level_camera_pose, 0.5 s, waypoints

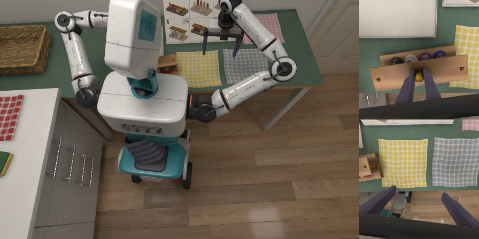R 172 785 686, 0 100 0, 99 0 -12, 128. L -167 894 729, 0 100 0, 98 0 19, 23. Base. Camera 1002, -2 92 40, 100 2 0
R543696422500600500599500488128 L458724432500600500598500519023 B500500500

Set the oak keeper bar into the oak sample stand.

L458727432500600500598500518012
